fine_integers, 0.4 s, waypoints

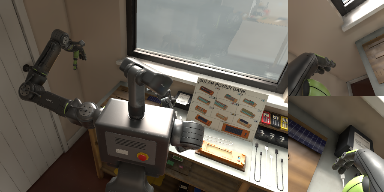R 513 -66 76, 0 0 -100, 95 -32 0, 62, tips 15 8 124, 24 85 125, 6 85 125, -10 40 66, -21 39 59. L 402 447 394, 0 0 -100, -100 0 0, 96, tips 15 12 123, 21 -106 124, 4 -106 125, -13 -107 122, -28 -104 102. Base. Camera -556 -154 1006, 77 17 -62, 24 -97 3
51261,-6599,7560,25549,18273,54,6198,1469,837,12449,2390,8529,12525,624,8541,12535,-1017,4009,6567,-2130,3875,5945,40189,44668,39401,22209,-22193,-8,9600,1505,1200,12308,2108,-10565,12424,400,-10619,12530,-1253,-10691,12154,-2813,-10437,10222,0,0,0

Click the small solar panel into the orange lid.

60870,-1622,6130,24532,19492,268,6215,1473,843,12451,2400,8577,12508,604,8526,12568,-1025,4000,6570,-2101,3890,5864,40194,44660,39405,22200,-22191,-11,9600,1505,1200,12308,2108,-10565,12424,400,-10618,12530,-1253,-10691,12154,-2813,-10437,10222,14,-7,0
